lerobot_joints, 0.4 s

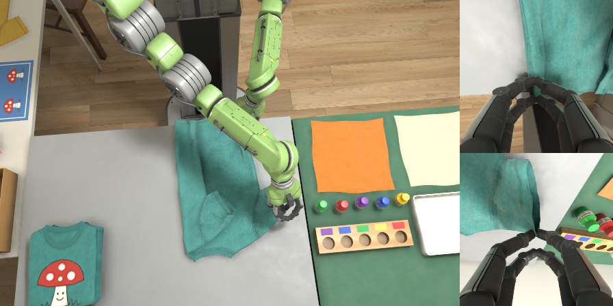R joints -44 27 22 40 146 77 101, 566 210 90, 42 14 -90, -26 96 3, 0, tips 18 -8 147, 18 7 148, -18 5 147, -18 -5 147. L joints -13 -53 37 108 44 -106 137, 238 115 42, 2 -19 -98, 1 -98 19, 0, tips 19 2 147, 18 -7 147, -18 -7 147, -18 7 148. Torso joints 797. Base. Camera 725 21 1179, -32 3 -95, 10 99 0
{"right_j1.pos": -44.3, "right_j2.pos": 26.7, "right_j3.pos": 22.0, "right_j4.pos": 40.0, "right_j5.pos": 146.2, "right_j6.pos": 76.8, "right_j7.pos": 100.7, "right_grip.pos": 0, "right_thumb_x.pos": 18.1, "right_thumb_y.pos": -7.8, "right_thumb_z.pos": 147.4, "right_index_x.pos": 18.4, "right_index_y.pos": 7.3, "right_index_z.pos": 148.1, "right_middle_x.pos": -18.4, "right_middle_y.pos": 5.0, "right_middle_z.pos": 147.5, "right_ring_x.pos": -18.4, "right_ring_y.pos": -4.9, "right_ring_z.pos": 147.3, "left_j1.pos": -13.3, "left_j2.pos": -53.4, "left_j3.pos": 36.6, "left_j4.pos": 107.6, "left_j5.pos": 44.0, "left_j6.pos": -105.9, "left_j7.pos": 137.4, "left_grip.pos": 0, "left_thumb_x.pos": 18.6, "left_thumb_y.pos": 1.9, "left_thumb_z.pos": 146.8, "left_index_x.pos": 18.4, "left_index_y.pos": -6.9, "left_index_z.pos": 147.5, "left_middle_x.pos": -18.4, "left_middle_y.pos": -6.9, "left_middle_z.pos": 147.4, "left_ring_x.pos": -18.4, "left_ring_y.pos": 7.4, "left_ring_z.pos": 148.3, "t1.pos": 796.9, "forward.pos": 0.0, "left.pos": 0.0, "turn_left.pos": 0.0}

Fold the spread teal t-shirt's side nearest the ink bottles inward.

{"right_j1.pos": -41.9, "right_j2.pos": 18.1, "right_j3.pos": 32.8, "right_j4.pos": 45.6, "right_j5.pos": 144.9, "right_j6.pos": 86.3, "right_j7.pos": 93.9, "right_grip.pos": 0, "right_thumb_x.pos": 18.1, "right_thumb_y.pos": 13.7, "right_thumb_z.pos": 135.9, "right_index_x.pos": 18.4, "right_index_y.pos": -22.2, "right_index_z.pos": 130.1, "right_middle_x.pos": -18.4, "right_middle_y.pos": -23.0, "right_middle_z.pos": 130.5, "right_ring_x.pos": -18.4, "right_ring_y.pos": 23.1, "right_ring_z.pos": 130.3, "left_j1.pos": -17.3, "left_j2.pos": -51.4, "left_j3.pos": 34.0, "left_j4.pos": 112.1, "left_j5.pos": 45.4, "left_j6.pos": -110.6, "left_j7.pos": 143.5, "left_grip.pos": 0, "left_thumb_x.pos": 18.4, "left_thumb_y.pos": -30.0, "left_thumb_z.pos": 123.8, "left_index_x.pos": 18.4, "left_index_y.pos": 38.2, "left_index_z.pos": 111.6, "left_middle_x.pos": -18.4, "left_middle_y.pos": 37.6, "left_middle_z.pos": 111.9, "left_ring_x.pos": -18.4, "left_ring_y.pos": -38.8, "left_ring_z.pos": 111.2, "t1.pos": 796.9, "forward.pos": 0.1, "left.pos": 0.2, "turn_left.pos": 0.0}
